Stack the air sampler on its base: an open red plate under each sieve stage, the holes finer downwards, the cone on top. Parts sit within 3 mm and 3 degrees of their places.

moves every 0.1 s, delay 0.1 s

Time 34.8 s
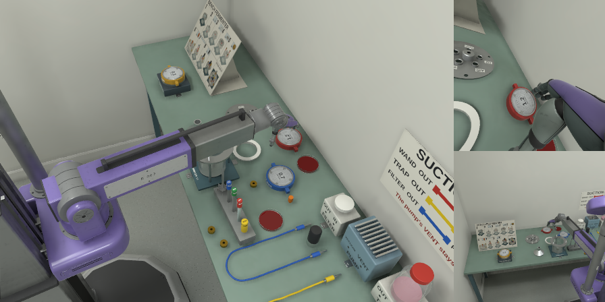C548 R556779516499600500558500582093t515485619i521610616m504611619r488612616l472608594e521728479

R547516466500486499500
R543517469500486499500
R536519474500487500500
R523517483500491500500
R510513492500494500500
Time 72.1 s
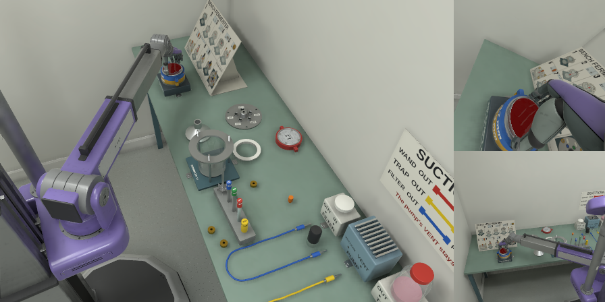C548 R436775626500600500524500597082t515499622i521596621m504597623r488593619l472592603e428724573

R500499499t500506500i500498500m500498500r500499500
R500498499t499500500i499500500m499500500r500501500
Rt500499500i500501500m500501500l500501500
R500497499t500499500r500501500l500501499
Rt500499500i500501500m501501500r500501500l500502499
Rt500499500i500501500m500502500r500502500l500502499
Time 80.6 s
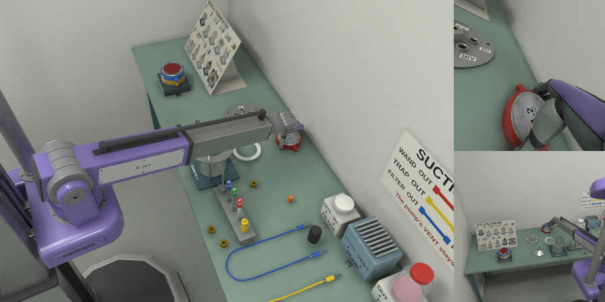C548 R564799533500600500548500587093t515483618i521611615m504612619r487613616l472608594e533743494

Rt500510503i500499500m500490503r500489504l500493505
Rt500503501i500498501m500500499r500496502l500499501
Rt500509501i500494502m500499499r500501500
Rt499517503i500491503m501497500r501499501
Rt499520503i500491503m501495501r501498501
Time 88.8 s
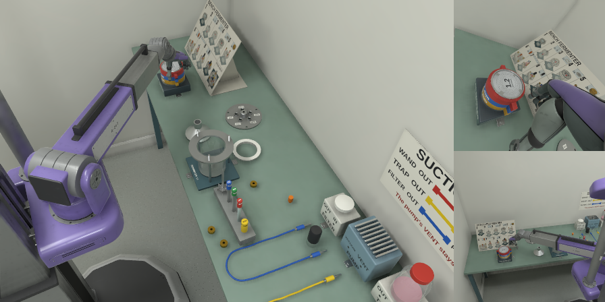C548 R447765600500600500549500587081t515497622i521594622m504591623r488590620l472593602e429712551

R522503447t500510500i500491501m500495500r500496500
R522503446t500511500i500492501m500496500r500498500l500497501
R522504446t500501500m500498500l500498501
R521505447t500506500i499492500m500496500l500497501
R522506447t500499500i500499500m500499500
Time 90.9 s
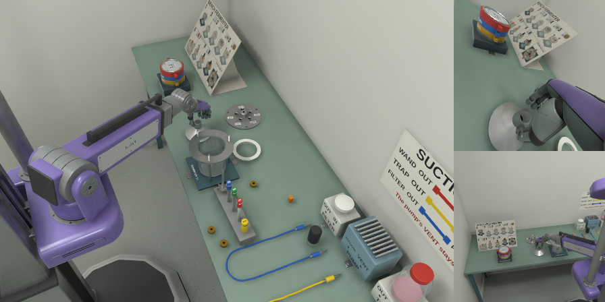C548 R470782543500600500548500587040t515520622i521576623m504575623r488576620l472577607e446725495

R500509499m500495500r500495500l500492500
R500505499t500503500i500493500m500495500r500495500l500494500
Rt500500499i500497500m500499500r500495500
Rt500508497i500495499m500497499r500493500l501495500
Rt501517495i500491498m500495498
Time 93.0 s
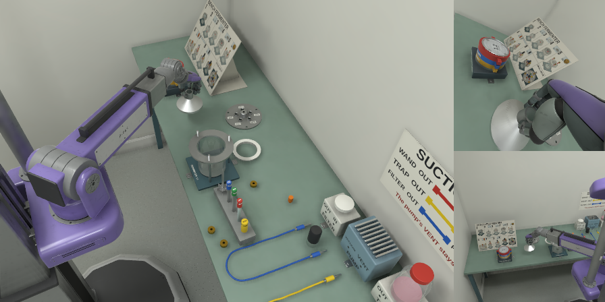C548 R460763568500600500549500587024t515527622i521565623m503566623r488560620l473561608e440711516

R480474549t501517495i500490498m501492497
R479476549t501514495i499491498
R479478550t501512496i499494498m501494498
R479480551t500511497
R479483551i499494499
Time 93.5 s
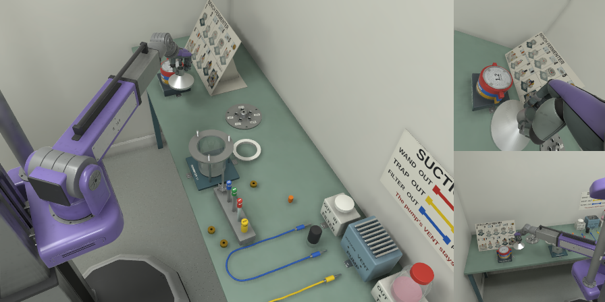C548 R450751592500600500549500587024t515526622i521565623m503566623r488560620l473561608e433702540

R478486552t501515495i499492498m501493497
R477490553t501518494i499490498m501492497
R479496550t501517495
R481502546t501516495i499491498
R486507534
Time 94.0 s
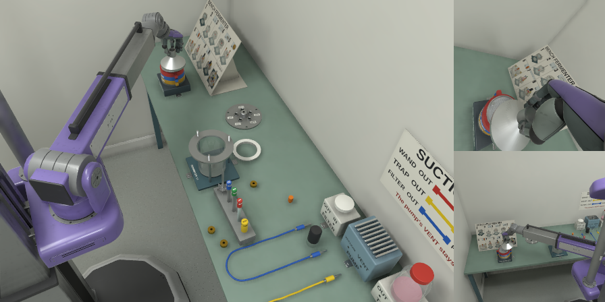C548 R440747618500600500549500587024t515526622i521565623m504566623r488560620l473561608e425697565

R491511518
R497510505
hold
hold
hold
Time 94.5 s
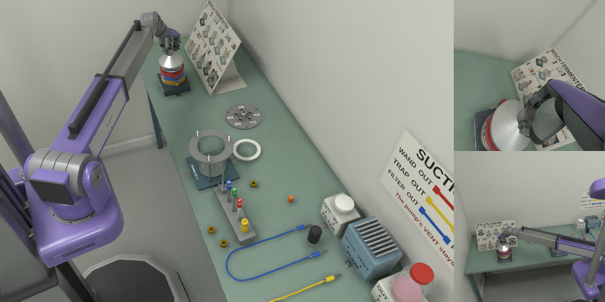C548 R437752626500600500549500587024t515526622i521565623m504566623r488560620l473561608e422701574

R500503499
R501508499
R501510499
R500509499
R500506499
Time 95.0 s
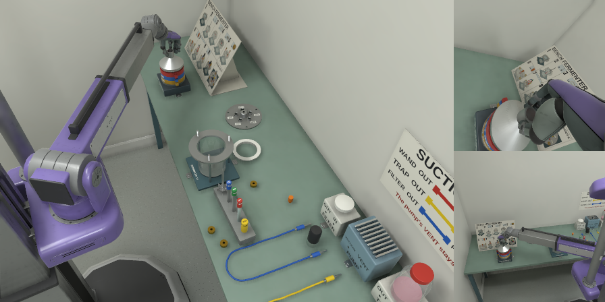C548 R437755626500600500549500587024t515526622i521565623m504566623r488560620l473561608e422704574

R500504499
R500502498
hold
hold
hold
Rt501512497i500493499m500494498
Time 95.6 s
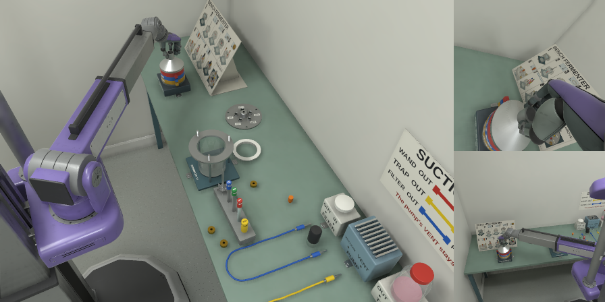C548 R437757625500600500549500587024t515526622i521565623m504566623r488560620l473561608e422706574

R500499499t500504499i500498499m500498499
R500498499t500499500i500501500m500501500
Rr500501500l500501500
R500498499i500501500m500501500r500502500l500502500
R500497499t500499500i500501500m500501500
R500493499t500497500i500505500m500503500r500504500l500504500
R500487499t500494500i500509500m500507500r500509500l500509500
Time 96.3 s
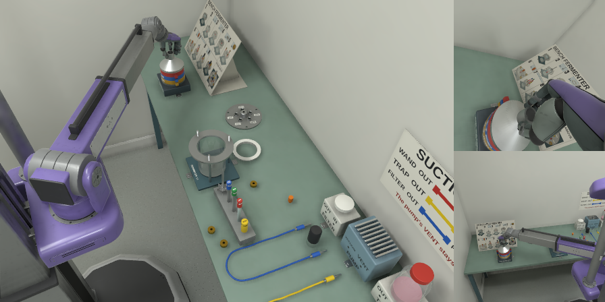C548 R437756626500600500549500587028t515524622i521567623m503568623r488562620l473563608e422705574

R500477498t500492500i500511500m500510500r500515500l500512500
R500467496t500490500i500511499m500511499l500513499
R497463485t500490500i500510499m501511499r500515500l500515498
R495465472t500489500i500511500m501511500r500514500l500513497
R492476459t500489500i500511499m500511500r500514500l500513496
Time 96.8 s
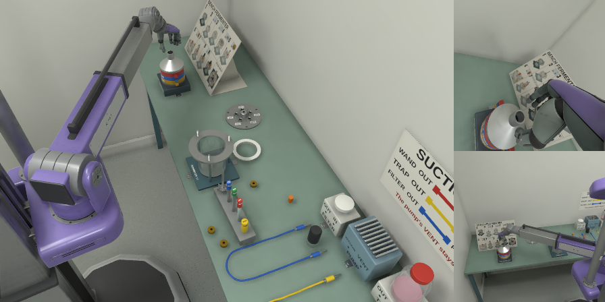C548 R436744622500600500549499587055t515512622i521582623m504583623r488580620l473581606e422696572

R491486452i500508499m500508500r500510500
R490495453l500506498
R492498460m500502500
R494499471
R496499481
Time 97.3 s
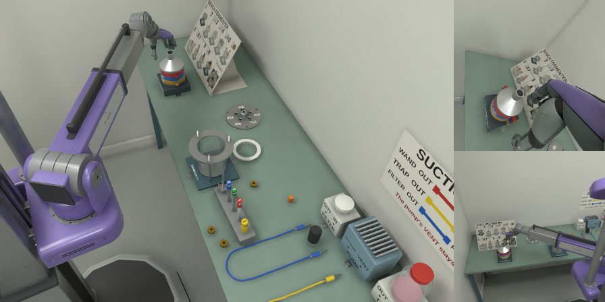C548 R432739602500600501549499587074t515503622i521592622m504592623r488593620l472593603e417690552

R498499490
hold
hold
hold
hold
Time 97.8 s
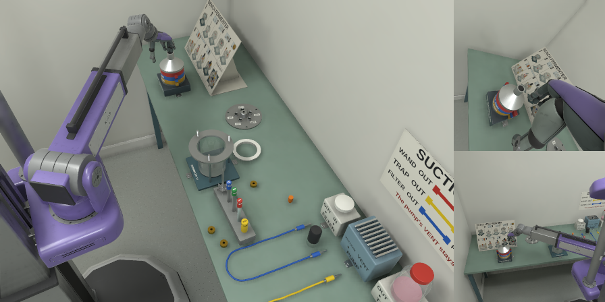C548 R431739599500600500549500587074t515503622i521592622m504592623r488593620l472593603e416690547

hold
hold
hold
hold
hold
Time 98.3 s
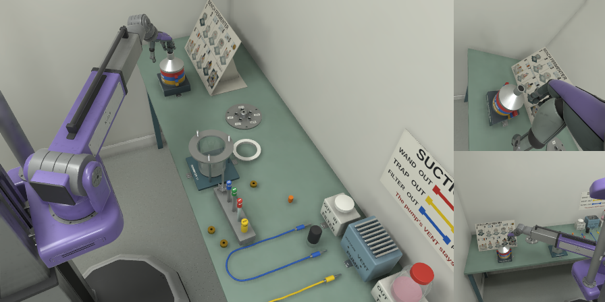C548 R431739599500600500549500587074t515503622i521592622m504592623r488593620l472593603e416690547

done
